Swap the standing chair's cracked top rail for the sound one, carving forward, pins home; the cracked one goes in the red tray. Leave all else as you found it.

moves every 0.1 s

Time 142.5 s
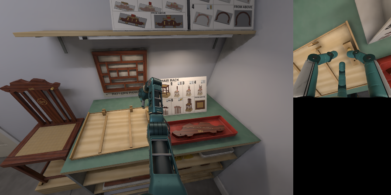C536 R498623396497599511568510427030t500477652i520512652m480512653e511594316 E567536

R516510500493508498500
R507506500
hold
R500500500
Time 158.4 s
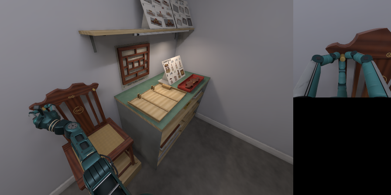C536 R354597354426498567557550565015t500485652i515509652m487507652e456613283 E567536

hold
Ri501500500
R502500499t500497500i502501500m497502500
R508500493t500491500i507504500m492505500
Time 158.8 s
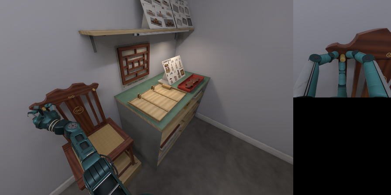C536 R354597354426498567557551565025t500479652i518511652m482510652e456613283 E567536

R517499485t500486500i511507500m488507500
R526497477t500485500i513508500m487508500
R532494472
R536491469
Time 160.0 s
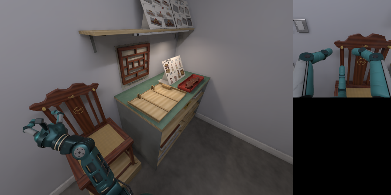C536 R384589328426498567557550565060t500462652i533519652m467519652e475640266 E567536

hold
hold
hold
hold
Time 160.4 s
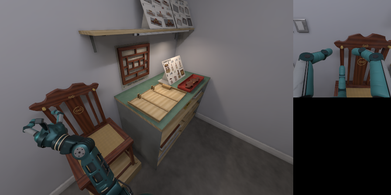C536 R384589328426498567557550565060t500462652i533519652m467519652e475640266 E567536

hold
hold
hold
hold
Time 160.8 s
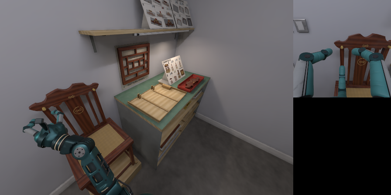C536 R384589328426498567557550565060t500462652i533519652m467519652e475640266 E567536

done
